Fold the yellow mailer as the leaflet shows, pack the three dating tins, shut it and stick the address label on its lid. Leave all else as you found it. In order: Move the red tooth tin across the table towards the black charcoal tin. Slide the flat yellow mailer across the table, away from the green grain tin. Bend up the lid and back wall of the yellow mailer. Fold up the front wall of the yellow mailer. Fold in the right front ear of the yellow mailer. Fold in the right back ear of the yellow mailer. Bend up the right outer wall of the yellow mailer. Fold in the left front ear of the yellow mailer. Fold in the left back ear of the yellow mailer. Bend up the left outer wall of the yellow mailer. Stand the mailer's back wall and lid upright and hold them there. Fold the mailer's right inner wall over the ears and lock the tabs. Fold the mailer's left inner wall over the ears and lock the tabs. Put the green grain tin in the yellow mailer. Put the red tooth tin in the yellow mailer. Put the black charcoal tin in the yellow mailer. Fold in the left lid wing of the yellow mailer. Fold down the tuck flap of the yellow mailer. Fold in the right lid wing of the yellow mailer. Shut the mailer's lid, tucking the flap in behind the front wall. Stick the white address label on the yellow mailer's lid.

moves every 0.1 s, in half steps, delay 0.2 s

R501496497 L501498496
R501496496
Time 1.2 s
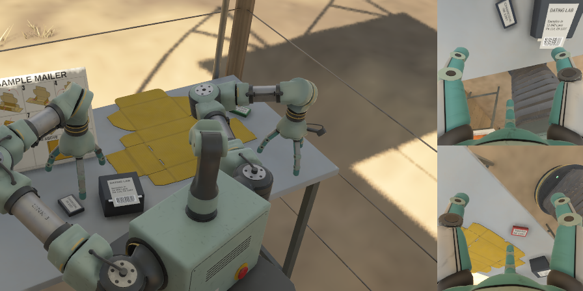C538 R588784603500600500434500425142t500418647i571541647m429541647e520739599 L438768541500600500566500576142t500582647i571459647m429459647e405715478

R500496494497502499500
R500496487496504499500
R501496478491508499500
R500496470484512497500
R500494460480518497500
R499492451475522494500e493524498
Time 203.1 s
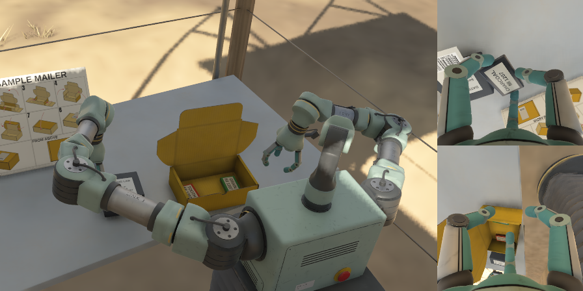C538 R582790601480597510490509401060t500462647i533519647m467519647e662748596 L439792561484598490419481444055t500518641i542487645m458487645e446732496

L646492521499510498500
L646498528500510500500i462508488
L644498533500510500500
L643500537500510500500m538509488
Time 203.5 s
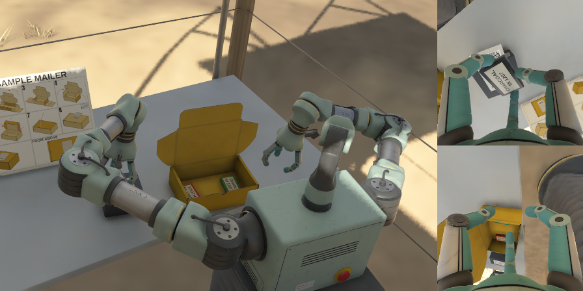C538 R582790601480597510490509401060t500462647i533519647m467519647e662748596 L461790563484598490416481449055t500518641i542487645m458487645e448731502

L641500542499510498500
L639502549499510498500
L636504557500510500500
L631508563500510500500m538508488
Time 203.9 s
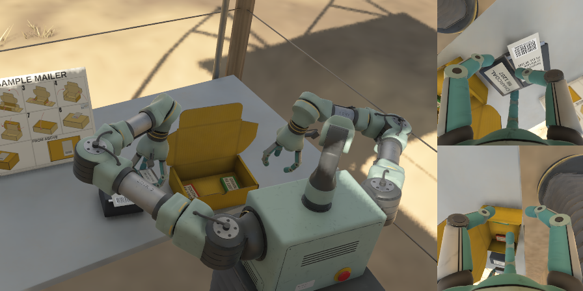C538 R582790601480597510490509401060t500462647i533519647m467519647e662748596 L483790569483598491414480453055t500518641i542487645m458487645e455731515

L629514568500510500500
L628516570
L626516571502508499500
L626516571
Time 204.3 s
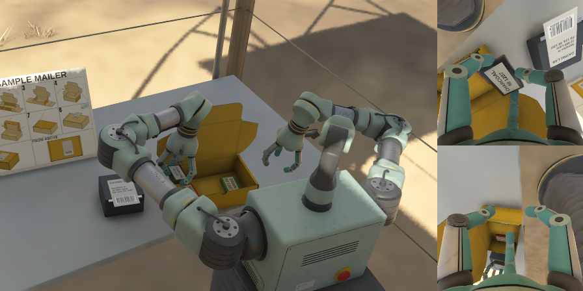C538 R582790601480597510490509401060t500462647i533519647m467519647e662748596 L503791578482598491411480458055t500518641i542487645m458487645e467732530

L620516567i462507488
L590510548
hold
L521500510
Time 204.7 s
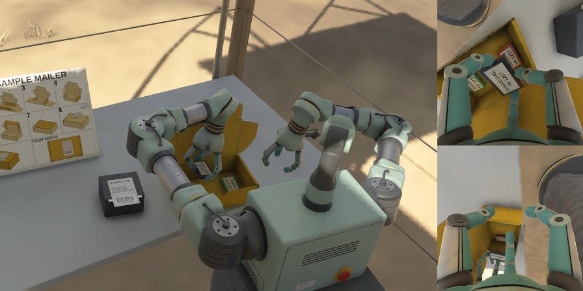C538 R582790601480597510490509401060t500462647i533519647m467519647e662748596 L523794589482598492410480461055t500518641i542487645m458487645e484734544

hold
L501498497
Li461507488
L501502497
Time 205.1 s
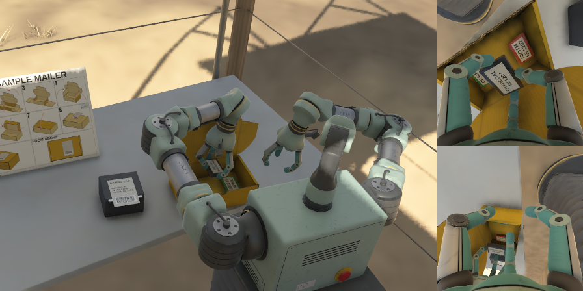C538 R582790601480597510490508401060t500462647i533519647m467519647e662748596 L529795593482598493410480461055t500518641i542487645m458487645e490735547

L501524496m538507488
L499550496500502500500
L499574496
L497586497m539507488
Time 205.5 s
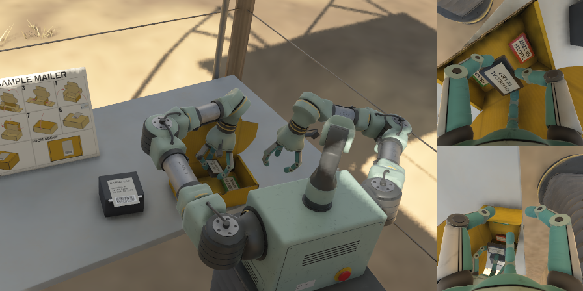C538 R582790601480597510490508401060t500462647i533519647m467519647e662748596 L530796593482598493410481461055t500518641i542486645m458487645e490736548

L499588496
L499582496
L501568497
L501552497t500497498i471510492m530510491
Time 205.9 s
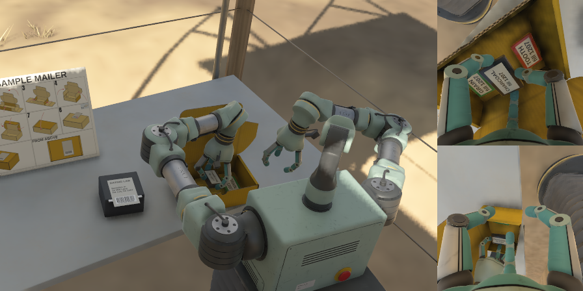C538 R582790601480597510490508401060t500462647i533519647m467519647e662748596 L530808593482598492410480462055t500517641i542486645m458487645e490744548

L501532496t500499500i489502499m511502499
Lt500501500i500499500m500499500
L499504496t500502500i501498500m498498500
Lt500503500i502498500m498498500
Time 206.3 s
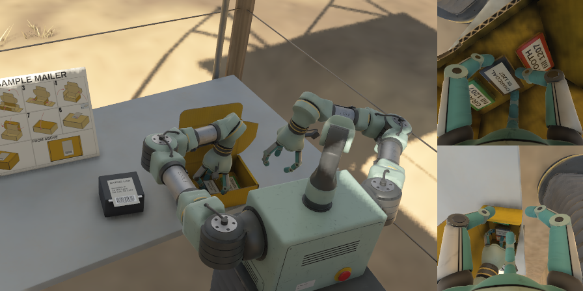C538 R582790601480597510490508401060t500462647i533519647m467519647e662748596 L530818593482598493410480462056t500518641i543487645m458488645e491751548

Lt500504500i503498500m497498500
Lt500523504i509491500m492491500
Lt500526505i506489501m494488501
Lt500522504i501491501m499491501
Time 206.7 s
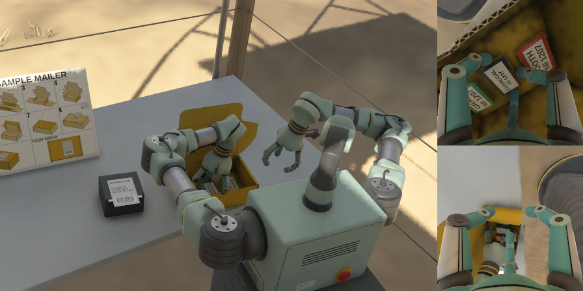C538 R582790601480597510490508401060t500462647i533519647m467519647e662748596 L530819593482598493410481462062t500521641i546484646m454485646e491751548

Lt500511502i496496501m504496501
Lt500505501i494500500m506500500
Li495501500
Lt500507500i501498500m498498500
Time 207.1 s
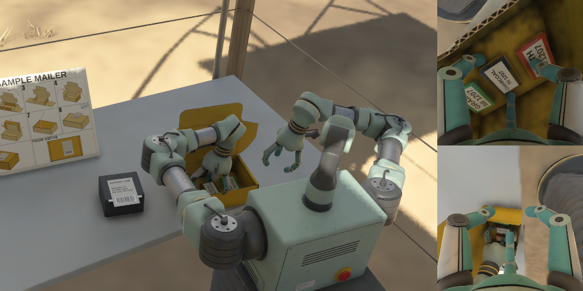C538 R582790601480597510490508401060t500462647i533519647m467519647e662748596 L530819593482598493410481462090t500548646i549474647m451474647e491751548

L494496496t500509500i506496500m494496500
L492488495
L492452495
L496408495i501499500
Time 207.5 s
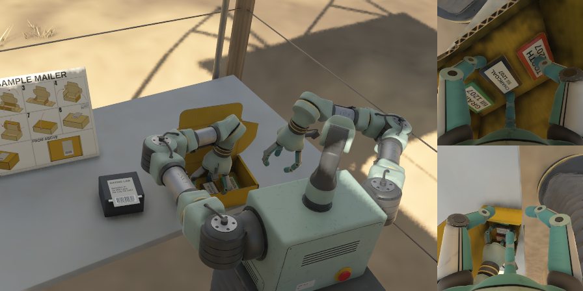C538 R582790601480597510490508401060t500462647i533519647m467519647e662748596 L530819593482598493410481462095t500555647i548472647m452473647e491751548

L499372496
L499360498
L499392496
L499434496
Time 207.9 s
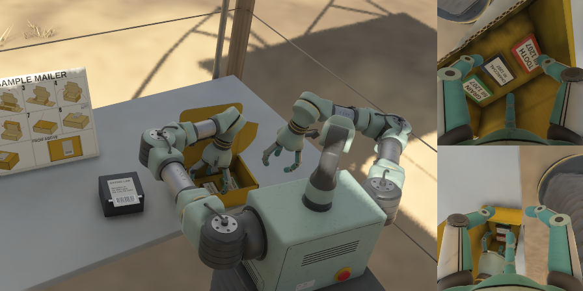C538 R582790601480597510490508401060t500462647i533519647m467519647e662748596 L529809593482598493410481462102t500559647i551470647m449471647e489744547

L499472496
hold
hold
hold
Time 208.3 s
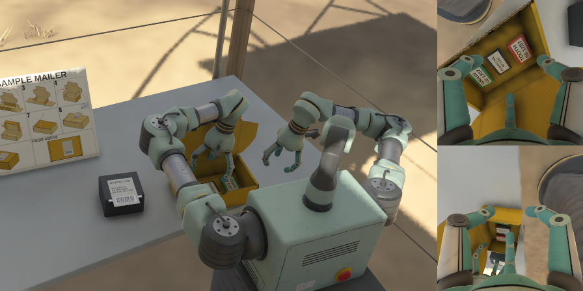C538 R582790601480597510490509401060t500462647i533519647m467519647e662748596 L529796593482598493410481462102t500559647i551470647m449471647e489735547

R457504488498500494500t500504500i496498500m504498500 L469494479500530489500t500495500i497502500m504502500
R414512480494500489500t500509500i492495500m508496500 L439490461499562479500t500494500i492505500m508504500
R375518473492500484500t500503499i496498499m504498499 L412488447500588470500i491505500m504502500
R359520469491500482500t500509497i489493496m512493496 L405488443501600468500t500494500m506503500
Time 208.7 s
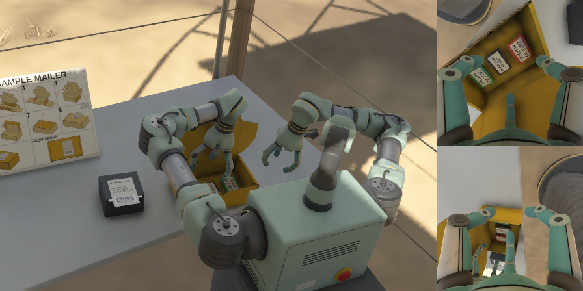C538 R580790601481598510490508401055t500465647i531518647m469518647e661748597 L527795592483598494407482468098t500556647i550471647m451472647e488734547

R356520467491500482500t500505500i495497500m505497500 L412488445505604468500t500492500i496502500
R359522469491500482500t500509501i492495501m508495501 L423488445510606469500t500493500i496503500m507504500
R363528475491500482500t500508502i493496502m507496502 L431488446515606471500t500495500i496503500
R368538482493500481500t500503500i498499500m501499500 L435490445518606472500t500495500i496503500m504503500
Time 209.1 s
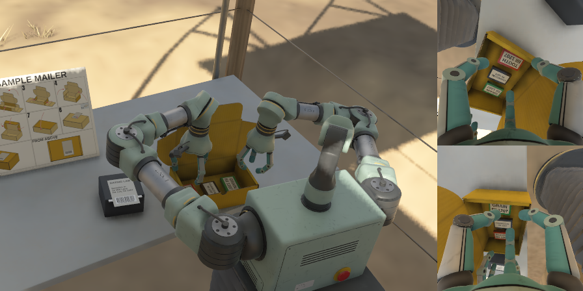C538 R559794597490599505491504400036t500473646i522513645m478513645e637747602 L514794584499600499402499518081t500548647i542476647m457475647e470735533

R383554496495500487500t500508497i490495496m510494496 L437492444523606475500t500495500i495502500m504503500
R404568505t500504500i497499500m503498500 L437490444527606475500t500498499
R436582513t500505499i494496498m506496498 L440488441532606478500t500490498i487507497m513507497
R467586514t500511495i487492492m514492492 L444486440536604481500t500497499i496502499m504502499
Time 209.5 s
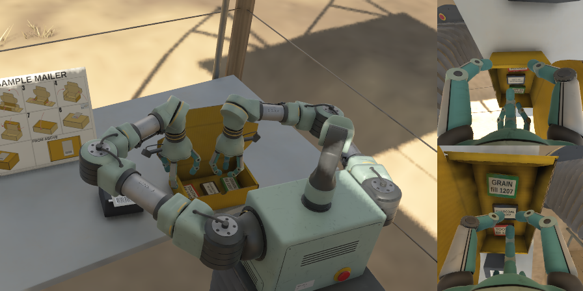C538 R539800594500600500491500400019t500482645i515509645m486508645e612747600 L504793576515599505427508568069t500542647i537479647m462479647e456736518

R490576512t500501500i499499500m502499500 L452484439540602481500t500501500i502499500m499499500
R499560509t500505498i494497497m506497497 L456480450541598483500t500504501
R500548506t500496502i503502503m497503503 L451462488533574486500m497498501
R501540504t500495503i506504504m493504504 L444444533523548492500
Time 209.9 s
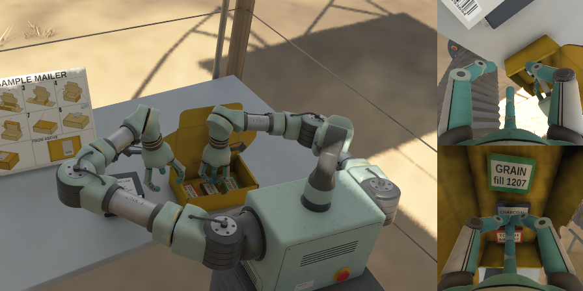C538 R533813597500600500491500400004t500488644i508504642m492504643e604754597 L495791568531595511474498596061t500539646i533481646m467481646e447739500

R501528502 L436432576511524496500
L434430605
Rt500495502i505503502m495503502 L436434621
Rt500494503i506503503m494503503 L441440630
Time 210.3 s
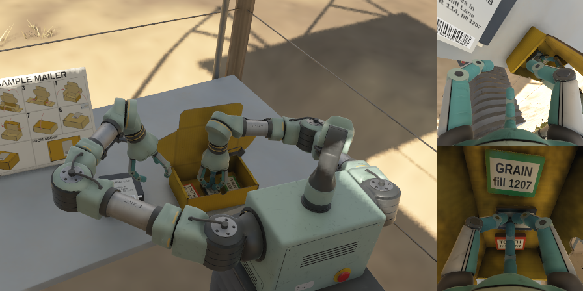C538 R533817597500600501491501400009t500487645i511506645m490506645e604758596 L487783572539591513500486599065t500540646i535479646m465480647e445738496

Rt500493503m493503503 L450446627
Rt500492504i507504504m492504504 L458450619
Rt500492504i508504504m492504504 L473468606501506502500
Rt500492504i508504504m491504504 L495502587502518499500
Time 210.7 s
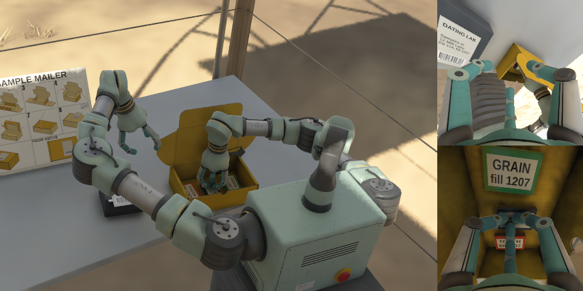C538 R533817597499600501491501400010t500487645i511507645m489507645e603758596 L477774591540591512501486599065t500540646i535479646m465480647e453731512

Rt500492504i508504504 L517538570502532495500
Rt500492504i508504504m491503504 L532560546502532493500
Rt500492504i508504504 L537566519502522493500
Ri508504504 L536556487503506490500
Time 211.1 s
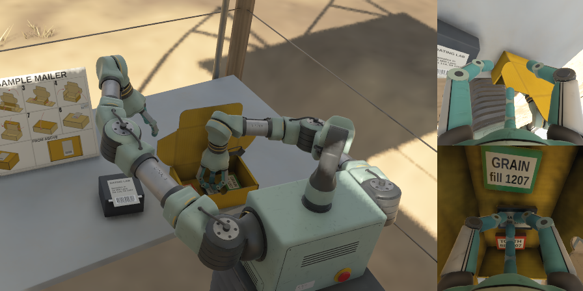C538 R532817598499600501491501400015t500484646i513508646m486508646e603758596 L476775605542590508510486598065t500540646i535479646m465480647e467728530

Rm493503503 L529542457503490484500
L529532440503476473500
Rt500493502 L534530430501462461500
L546532432498452454500
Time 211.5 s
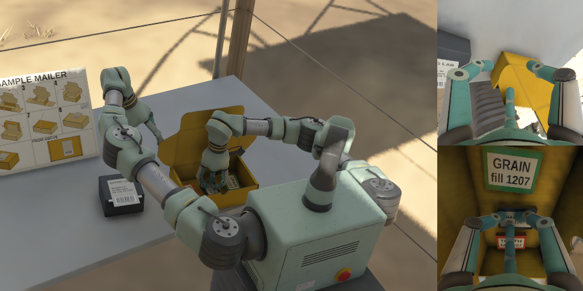C538 R532817598499600501491501400018t500483647i514508647m484508647e603757596 L482784604548588508513484598065t500540646i535479646m465480647e468734531

Rt500494502i507504503m495503502 L556534437495444451500
L568532454494440449500
Rt500496502 L576530474495436446500m499497500
Rm496503502 L577524502493440447500m498497500
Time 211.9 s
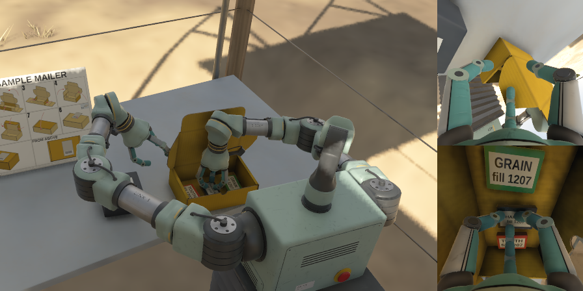C538 R532817597499600501491501400020t500481647i515508647m484509647e603758596 L488789594563575521485485598064t500540646i535479646m466482646e454746514

Rt500497501 L570518528492446450500
Rm497502502 L554512536492460460500m496498501
Rt500498501
L513498512499498496500
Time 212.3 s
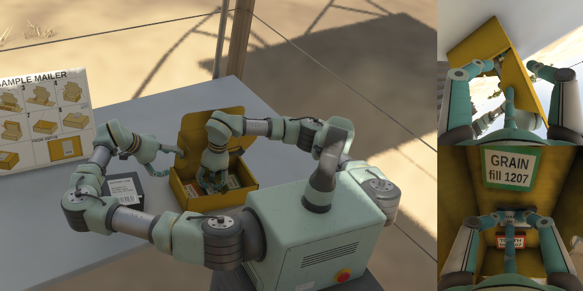C538 R532817597499600501491501400020t500481647i515508647m484509647e603758596 L499792595572558539454497589064t500540646i535479646m467480646e449760502

L497490497503520520500m496499501
Rt500499501i506504503m498502502 L482484485505538537500
L468480477508548544500m496500501
L452472468508550544500
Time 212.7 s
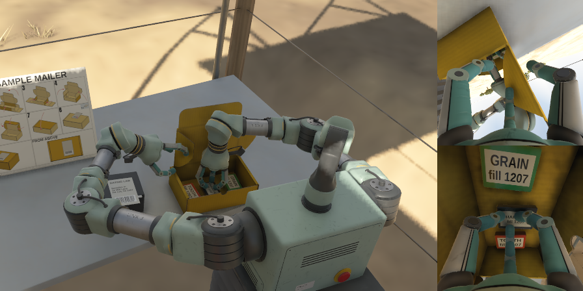C538 R532817598499600501491501400020t500481647i515508647m484509647e603758596 L501792596572557540453499588065t500540646i535479646m465478647e451763503

Rt500499501 L436462459508548540500m497501500
Rm499501501 L441462462507536530500m498501500
Rt500500501 L458472473502522518500m499501500
Lm502500499
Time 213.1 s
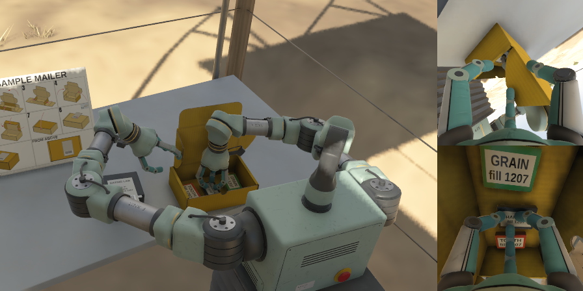C538 R532817598499600501491501400020t500482647i515509647m484510647e603758596 L493789591566571525478487597067t500540646i535479646m462479647e450753507

Rt500499500m500500501
Rt500500499
Lm501500500
Rt500501500i505503503m500500501
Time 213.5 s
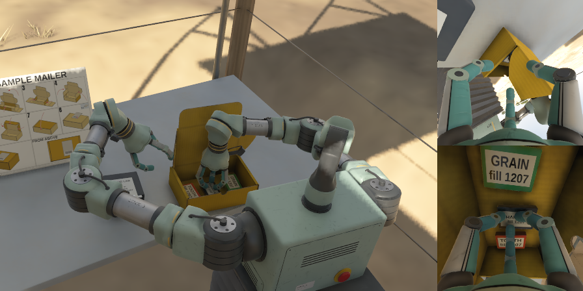C538 R532817598499600501491501400020t500482647i515509647m484510647e603758596 L489786589564574521486485598066t500540646i535479646m464479646e450748506

Ri505504502
Rt500501500m500500501
Ri504504503 L506500504
Rm501500501
Ri503504503
hold
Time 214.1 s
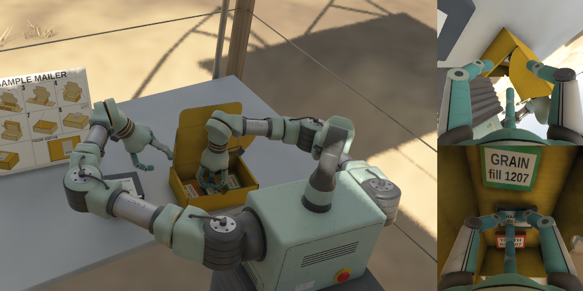C538 R532817598499600501491500400019t500483647i516508646m485509647e603758596 L489786589564574521486485598065t500540646i535479646m464480646e450748506

hold
R511498494m501500500
R512476487502498499500i502505503
R512462481511486507500
R511450472523472515500i503504502 L507498491501500502500t500496500i497502500m503502500
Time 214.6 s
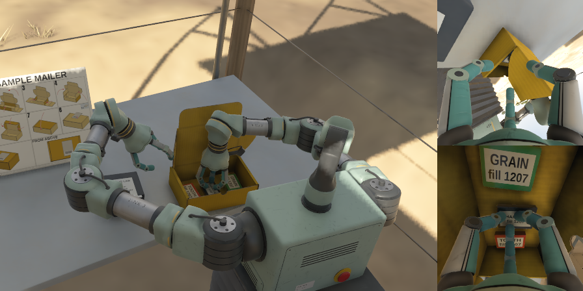C538 R533817597499600500491500400018t500483647i515508647m485508647e603758596 L490787589564574521486485598065t500540646i535479646m464480646e450748507

R517446466534462522500i499498499e543484514 L518504457500494511500i496502500m504502500
R525448463537458525500i498496498 L532512418499488522500t500493500i494504500m506503500
R540446464532462523500i497496498 L540522383497482533500i496502500
R556440467526468518500 L547526366497478537500t500494500i495503500m506503500
